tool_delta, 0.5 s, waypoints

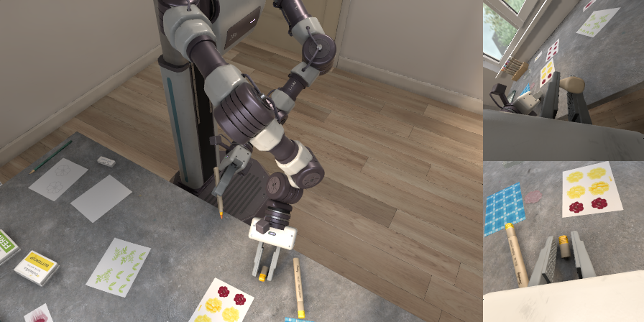R 45 863 411, -26 60 -76, -95 0 32, 27. L -73 784 602, -44 26 -86, -35 83 43, 14. Camera 871, 0 73 68, 100 1 0

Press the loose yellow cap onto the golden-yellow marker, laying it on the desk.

R499500501500500500474 L500500500500500500486
